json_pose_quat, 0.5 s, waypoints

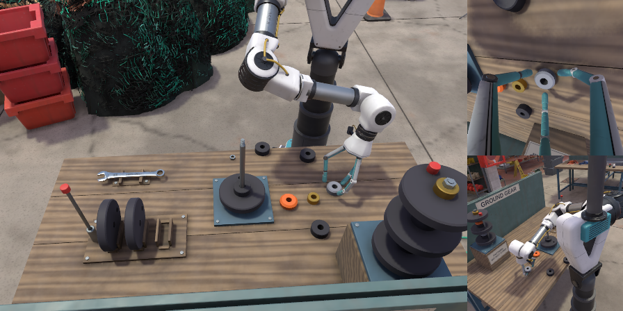R 431 118 28, 24 -20 -95, 19 97 -16, 63, tips 0 -38 200, 32 19 199, -33 18 199. Base. Camera 1242 9 971, -65 -20 -73, -28 96 -1
{"arm": {"position": [0.431, 0.118, 0.028], "rotation": [0.131, 0.083, 0.984, -0.093], "gripper": 0.063, "thumb": [0.000, -0.038, 0.200], "index": [0.032, 0.019, 0.199], "middle": [-0.033, 0.018, 0.199]}, "base": [0.000, 0.000, 0.000]}

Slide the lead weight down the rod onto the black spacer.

{"arm": {"position": [0.431, 0.119, 0.021], "rotation": [0.131, 0.083, 0.984, -0.092], "gripper": 0.058, "thumb": [0.000, -0.033, 0.200], "index": [0.028, 0.017, 0.200], "middle": [-0.029, 0.016, 0.200]}}
